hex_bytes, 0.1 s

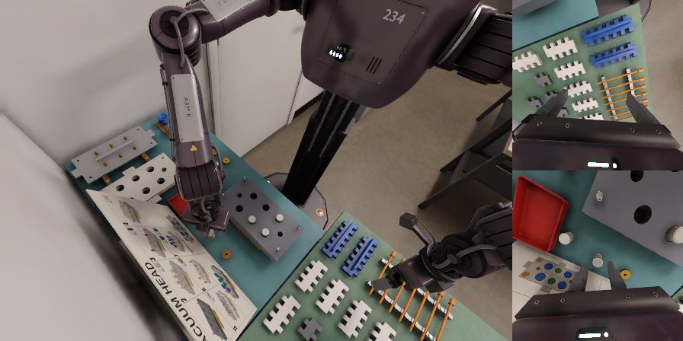R -74 677 236, 0 100 0, 98 0 -21, 36. L 385 558 99, 0 100 0, 92 0 38, 110. Base. Camera 740, 8 83 55, 100 -9 0

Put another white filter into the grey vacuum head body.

8047FF81E800800800AC8800800800800800800000800800800
